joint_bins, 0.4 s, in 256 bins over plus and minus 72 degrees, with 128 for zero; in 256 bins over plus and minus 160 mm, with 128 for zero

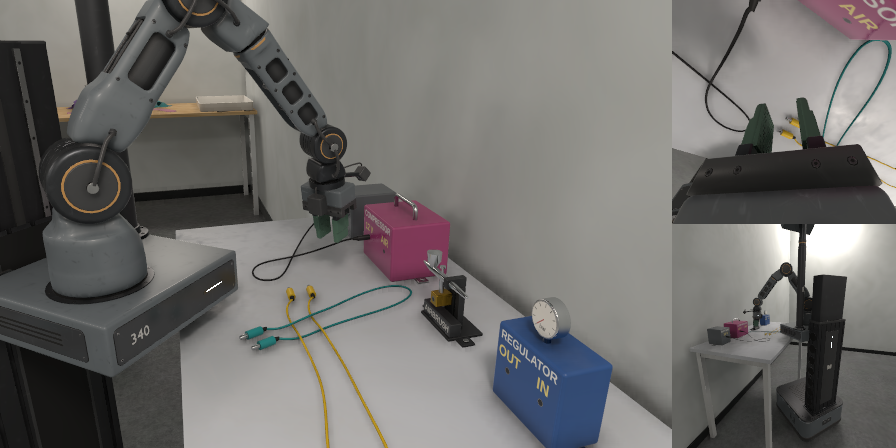R joints -58 28 114 6 30 -27, 287 374 106, 3 14 -99, 98 -18 0, 32. Torso joints 514. Base. Camera 710 -530 469, -39 86 -33, 91 42 0

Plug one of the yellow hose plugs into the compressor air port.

141 122 143 143 127 41 85 128 128 128 128
